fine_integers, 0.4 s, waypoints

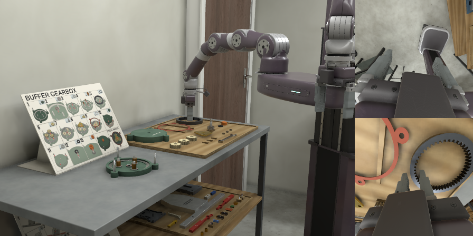R 163 -712 44, 0 1 -100, -42 -91 0, 26. L 247 339 274, 0 0 -100, 0 -100 0, 94. Base. Camera 1122 1193 483, -41 -89 -20, -91 42 1
16326,-71247,4446,-30622,6791,74,2650,24669,33922,27448,-31401,8,-2,9400,0,0,0

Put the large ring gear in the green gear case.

16451,-71182,2788,-30637,6794,57,2650,24709,33943,27434,-31417,3,15,9400,3,2,-1
